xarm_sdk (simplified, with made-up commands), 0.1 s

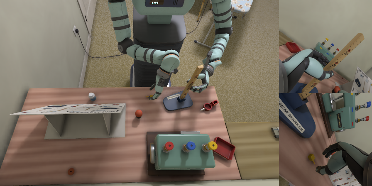R 462 -56 50, -2 -50 -87, 100 -5 0, 39, tips 13 13 104, 20 65 105, 5 65 105. L 476 118 165, 31 -95 2, -95 -31 -1, 24, tips 13 -21 104, 20 -58 106, 5 -58 105. Base. Camera 829 -129 757, -46 1 -89, 0 100 1
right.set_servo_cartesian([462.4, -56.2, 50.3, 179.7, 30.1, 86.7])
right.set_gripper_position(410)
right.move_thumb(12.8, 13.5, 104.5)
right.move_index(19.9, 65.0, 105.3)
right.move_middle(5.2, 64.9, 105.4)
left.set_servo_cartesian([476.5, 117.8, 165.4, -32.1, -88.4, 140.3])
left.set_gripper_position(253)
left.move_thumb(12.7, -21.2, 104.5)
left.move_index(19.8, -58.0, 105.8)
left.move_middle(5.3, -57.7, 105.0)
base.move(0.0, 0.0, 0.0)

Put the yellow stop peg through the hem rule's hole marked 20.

right.set_servo_cartesian([462.7, -46.9, 36.8, 179.7, 30.1, 86.7])
right.set_gripper_position(311)
right.move_thumb(12.8, 17.8, 104.4)
right.move_index(19.9, 60.8, 105.3)
right.move_middle(5.2, 60.6, 105.4)
left.set_servo_cartesian([476.6, 117.8, 165.3, -32.0, -88.4, 140.2])
left.set_gripper_position(255)
left.move_thumb(13.0, -20.9, 105.0)
left.move_index(19.8, -58.6, 105.5)
left.move_middle(5.3, -57.9, 105.1)
